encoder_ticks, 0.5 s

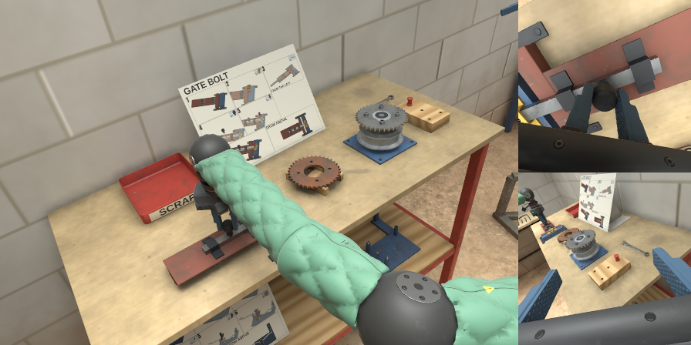R joints 22 50 39 122 -82 89 -6, 565 -549 292, 74 62 -27, 62 -78 -8, 110. L joints 109 43 -112 70 -74 87 147, 953 410 78, 0 0 -100, 84 54 0, 27. Torso joints 483. Base. Camera 423 875 767, 52 -59 -62, -81 -58 -12
2299,2615,2497,3434,1118,3055,1985,110,3289,2532,779,2840,1206,3036,3718,27,483,0,0,2048

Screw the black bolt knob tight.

2299,2615,2497,3434,1118,3055,1985,110,3268,2537,819,2838,1180,3056,3383,0,482,0,0,2048
